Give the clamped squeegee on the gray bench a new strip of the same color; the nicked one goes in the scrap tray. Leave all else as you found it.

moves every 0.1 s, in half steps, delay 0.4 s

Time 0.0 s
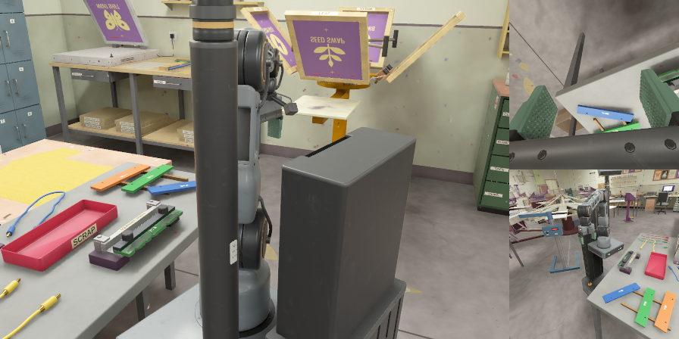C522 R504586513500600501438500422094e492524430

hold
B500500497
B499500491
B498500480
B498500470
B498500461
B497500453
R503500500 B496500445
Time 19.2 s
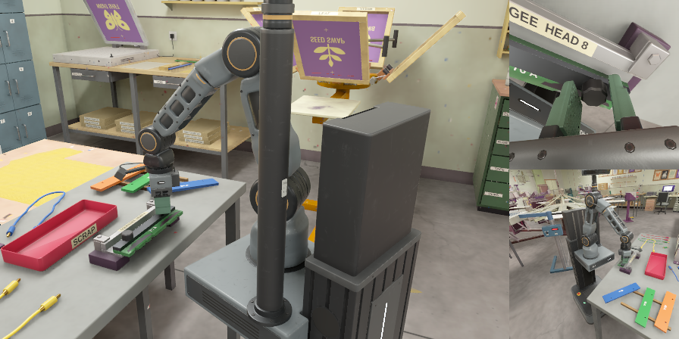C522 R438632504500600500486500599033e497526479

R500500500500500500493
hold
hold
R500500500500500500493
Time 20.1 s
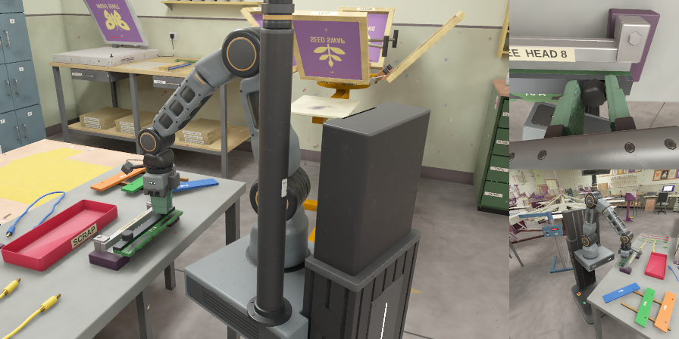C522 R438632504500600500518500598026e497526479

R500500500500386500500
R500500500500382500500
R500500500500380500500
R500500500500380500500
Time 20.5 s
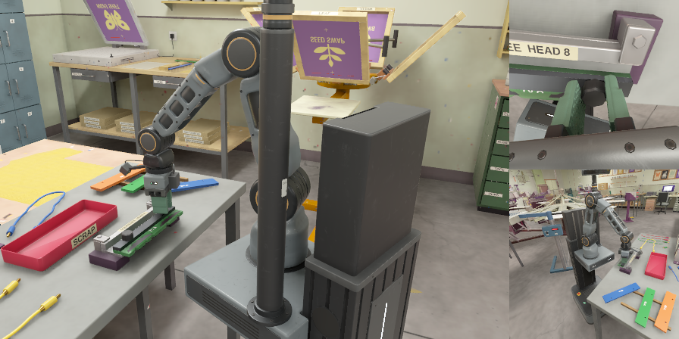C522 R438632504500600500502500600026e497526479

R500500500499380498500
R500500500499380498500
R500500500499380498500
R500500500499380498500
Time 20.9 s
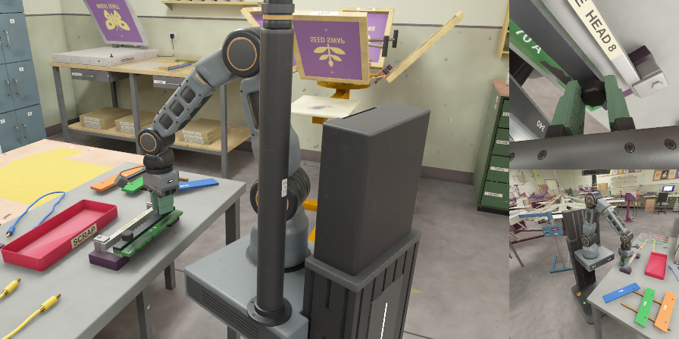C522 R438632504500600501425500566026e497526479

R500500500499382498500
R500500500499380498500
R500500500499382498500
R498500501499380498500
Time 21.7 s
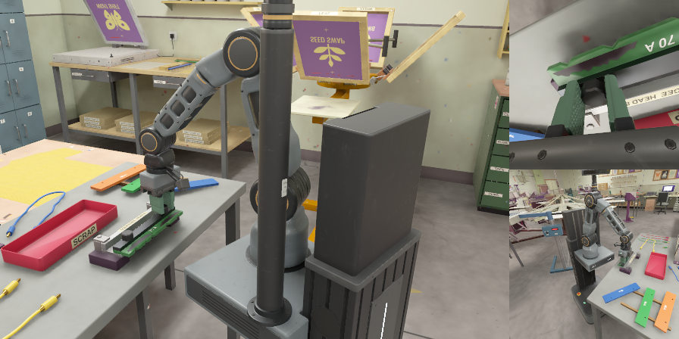C522 R439632504499600500453500412026e497526479

R500498500500380500500
R500498500500380500500
R500498500499380498500
R500498500499380498500
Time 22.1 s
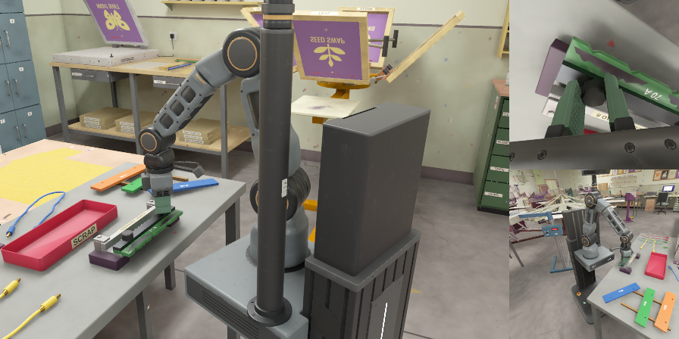C522 R439632504500600500539500408026e497526479

R500498500499382498500
R500498500499380498500
R500498500499380498500
R500498500499390498500
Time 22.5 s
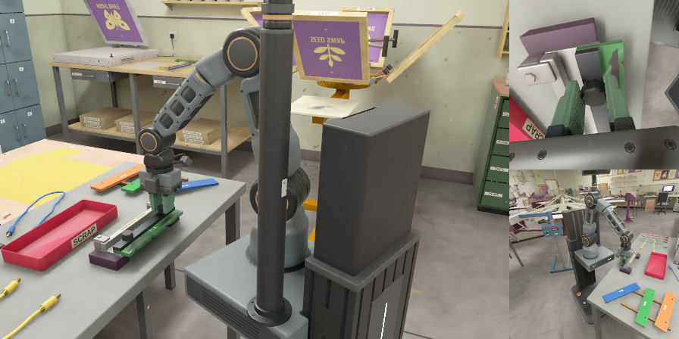C522 R438632504500600500596500473026e497526479

R500498500499432498500
R500498500500474500500
hold
hold
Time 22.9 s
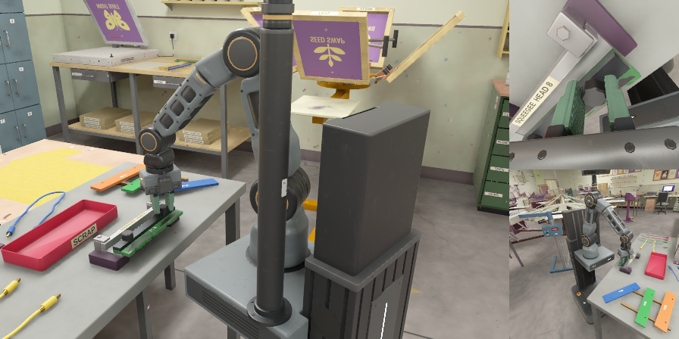C522 R438632504499600500581500559026e497526479

hold
hold
hold
hold
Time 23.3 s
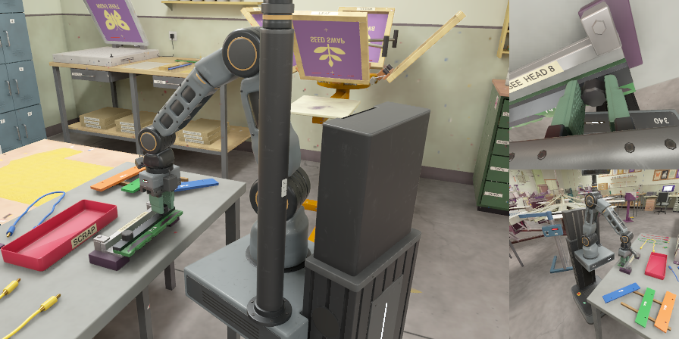C522 R438631504500600500559500581026e497526479

hold
R500496500502500499510
R500496500502500499507
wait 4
R500502500500528500500
R500502500500576500500
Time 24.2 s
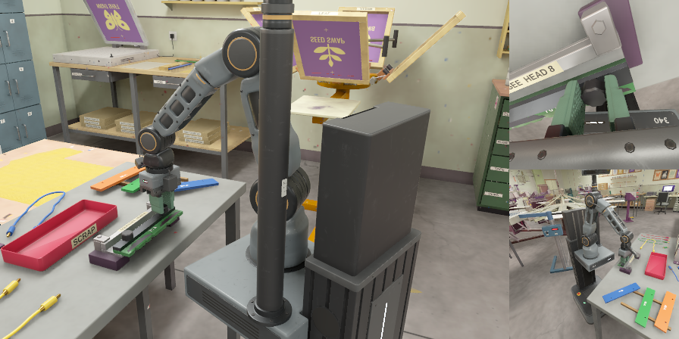C522 R438631504500600500559500581026e497526479

R500500500500608500500
R500500500500618500500
R500500500500618500500
R500500500500618500500
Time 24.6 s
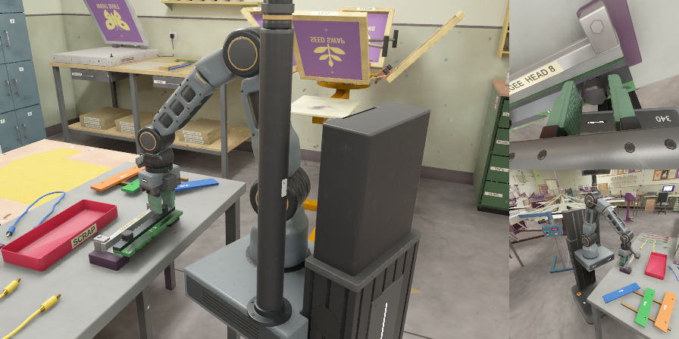C522 R438631504500600500565500576033e497526479

R500500500502618499500
R500500500502618499500
R500500500501618502500
R501500502501620502500
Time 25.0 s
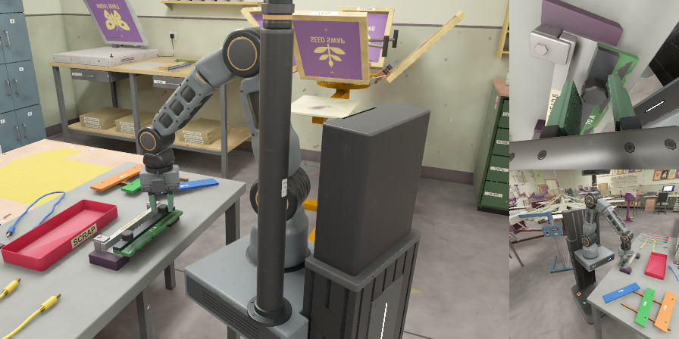C522 R438631504500600500600500501033e497526479

R503500500500620500500
R500500500500620500500
R500500500500620500500
R500500500500620500500
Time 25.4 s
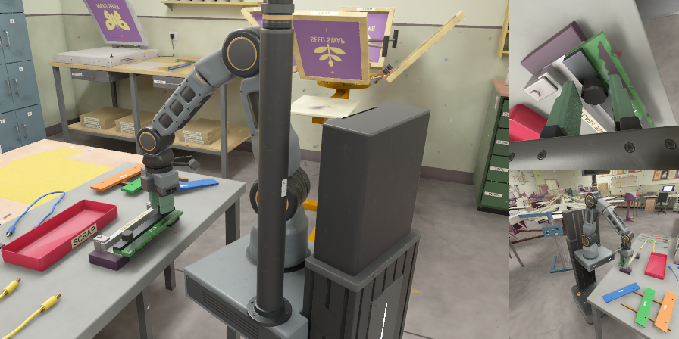C522 R438631504500600500564500423033e497526479

R500500500500620500500
R500498500500620500500
R500498500500618500500
R500500500500618500500
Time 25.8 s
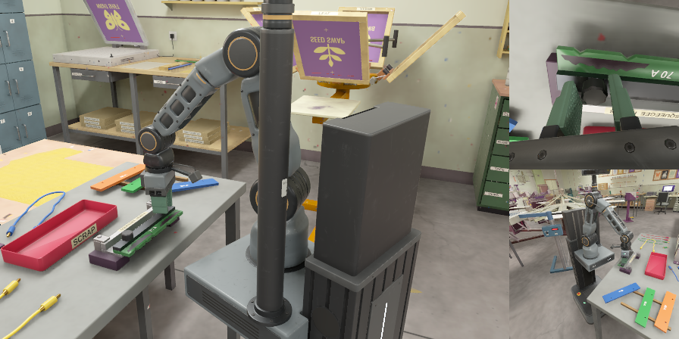C522 R438631504500600500480500402033e497526479

R500500500500620500500
R500500500502620499500
R500500500502618499500
R500500500501618502500
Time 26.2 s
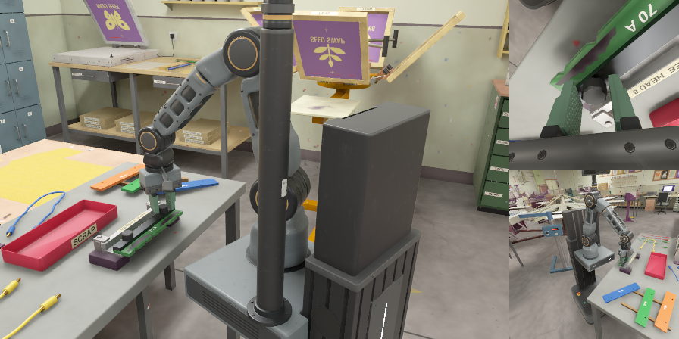C522 R438631504500600500411500455033e497526479

R500500500501620502500
R500500500500618500500
R500500500500618500500
R500500500500620500500
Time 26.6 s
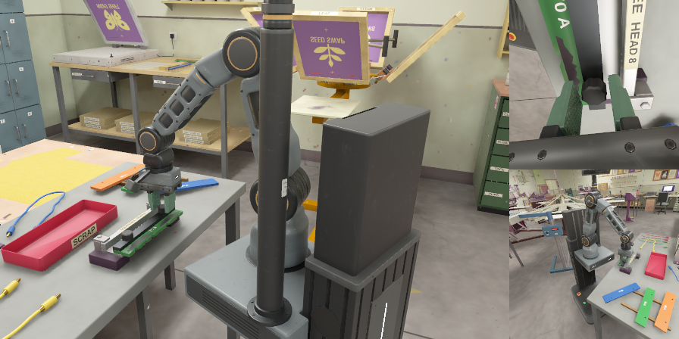C522 R438631504500600500409500542033e497526479

R500500500500594500500
R500500500500544500500
hold
hold
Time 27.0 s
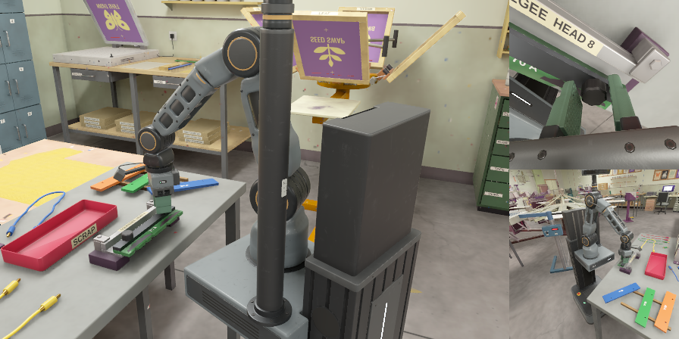C522 R438631504500600500476500597033e497526479

hold
hold
hold
R500502500
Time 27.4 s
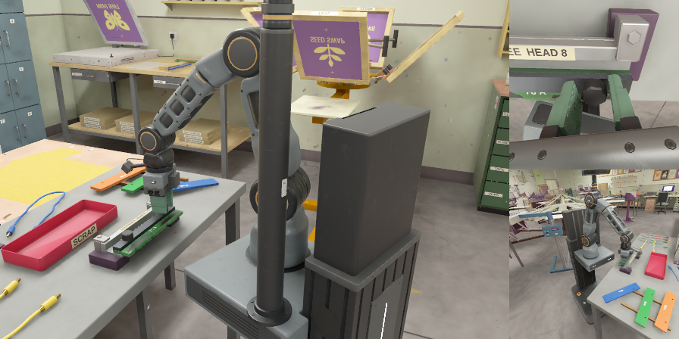C522 R438631504500600500518500598033e497526479

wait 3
R500500500502500499493
hold
hold
R500500500498500501493
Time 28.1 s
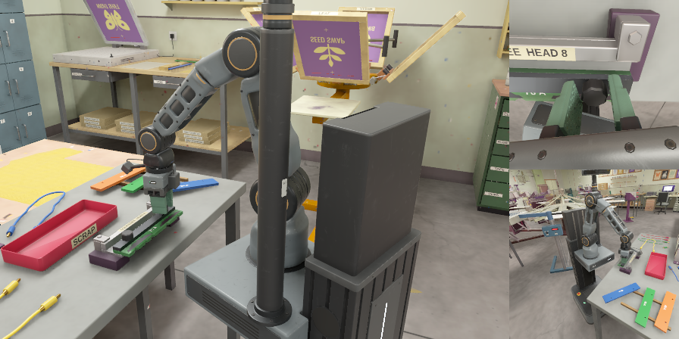C522 R438631504500600500518500598033e497526479

hold
R500500500500500500493
R500498500500474500504
R500498500500426500500
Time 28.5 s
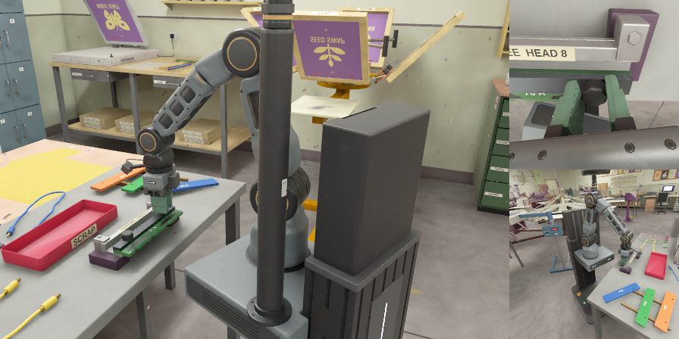C522 R438631504500600500518500598026e497526479

R500498500500392500500
R500498500499384498500
R500498500499382498500
R500498500499380498500
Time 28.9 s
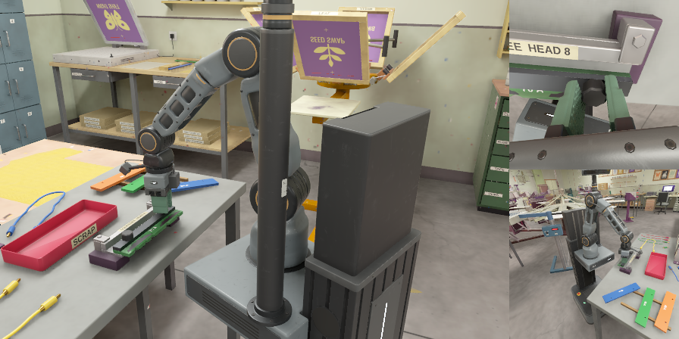C522 R438631504500600500502500600026e497526479

R500498500499380498500
R500498500499380498500
R500496500499380498500
R500496500498380497500
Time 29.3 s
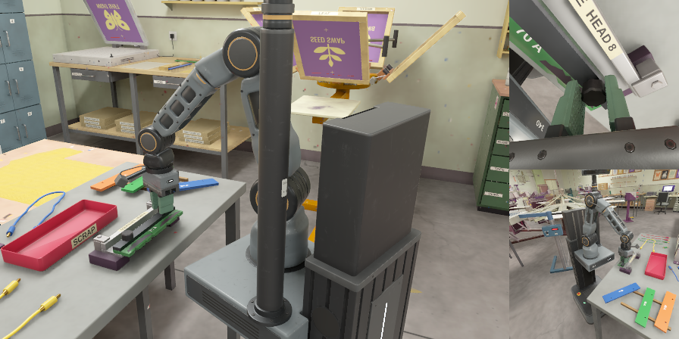C522 R438631504500600501425499566026e497526479

R500496500498380497500
R500496500500382497500
R500496500502382499500
R500496500502380499500
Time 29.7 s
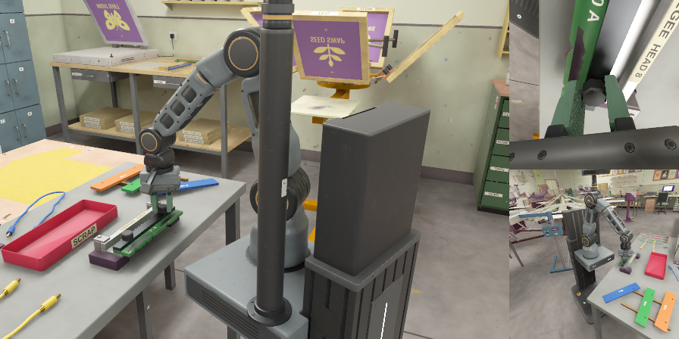C522 R438631504499600501402499482026e498526478

R500496500502380499500
R500496500502380499500
R500496500500380500500
R500494500500382500500
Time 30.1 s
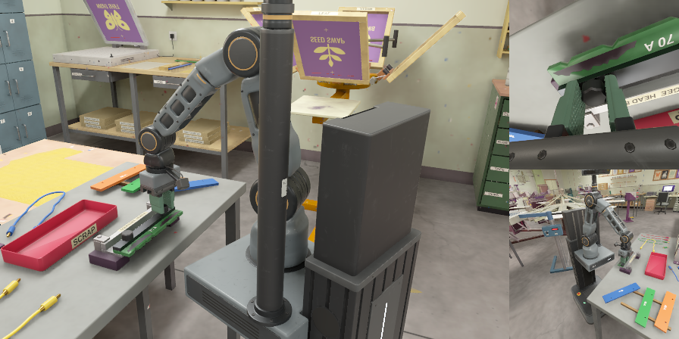C522 R439631504499600500453500412026e497526479

R500494500500382500500
R500494500500382500500
R500494500500382500500
R500494500500380500500
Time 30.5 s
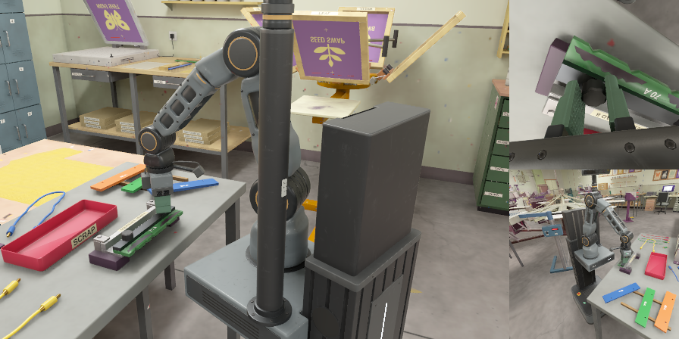C522 R439631504500600500539500408026e497526479

R500494500500380500500
R500494500500380500500
R500494500499380498500
R500494500499382498500
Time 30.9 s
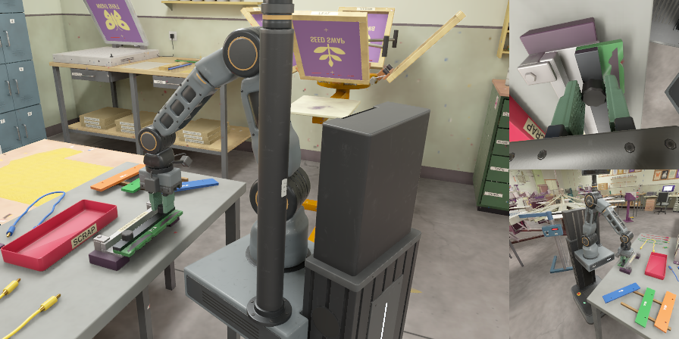C522 R438631504500600500596500473026e497526479

R500494500500408500500
R500494500500454500500
hold
hold
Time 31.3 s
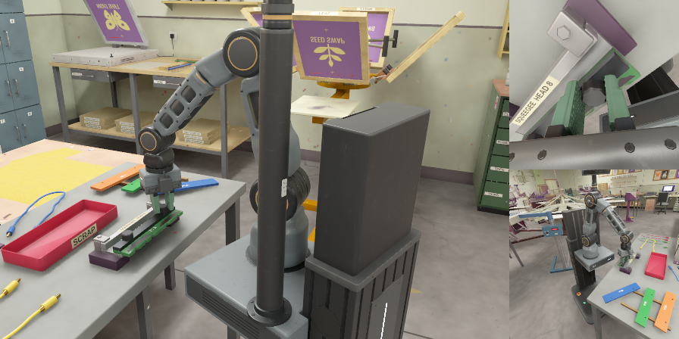C522 R438631504500600500581500559026e497526479

R500500500500500500500
hold
hold
hold
R500500500500500500510
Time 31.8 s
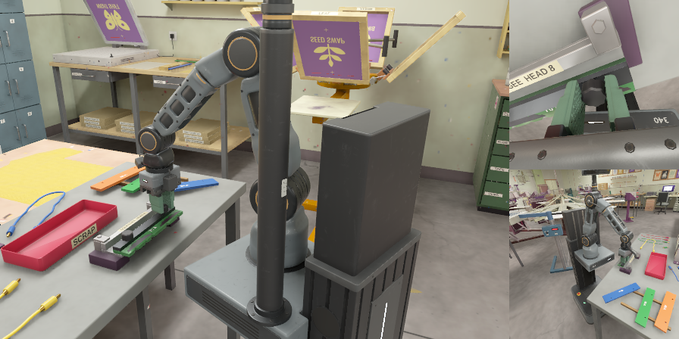C522 R438631504500600500559500581026e497526479

R500500500500500500507
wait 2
R500500500500504500500
R502498499500542500500
R502494499500588500500
R500494500502612499500
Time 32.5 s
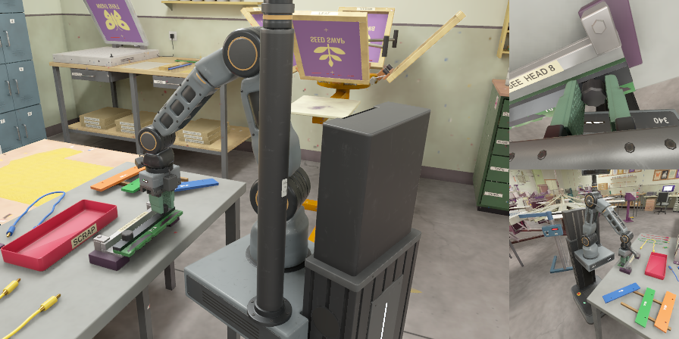C522 R438631504500600500559500581031e497526479

R500498500502618499500
R500502500500620500500
R500502500501620502500
R500500500500618500500
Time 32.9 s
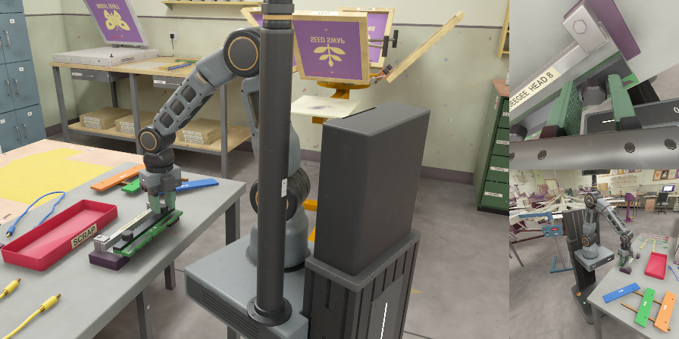C522 R439631504500600500582500558033e498526478

R500500500500618500500
R501500502500620500500
R500500500500620500500
R500500500502618499500
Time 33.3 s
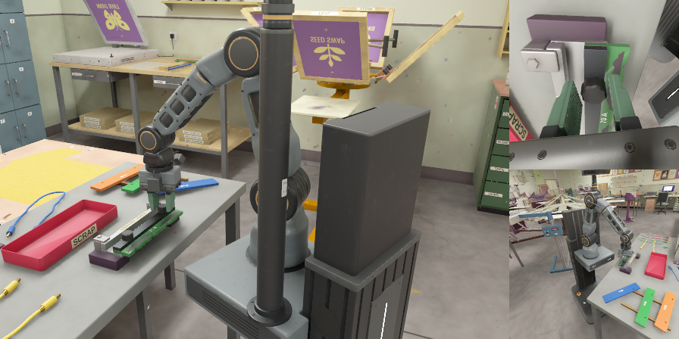C522 R438631504500600500596500472033e498526478

R500500500502620499500
R500500500501620502500
R500500500501620502500
R500500500500618500500
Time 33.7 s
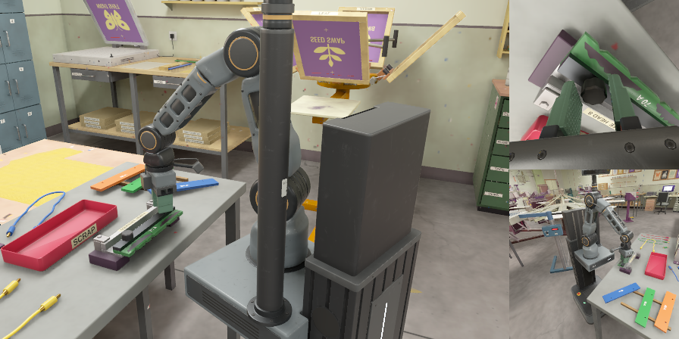C522 R439631504500600500539500408033e498526479

R500500500500620500500
R500500500500620500500
R500500500500620500500
R500500500500620500500
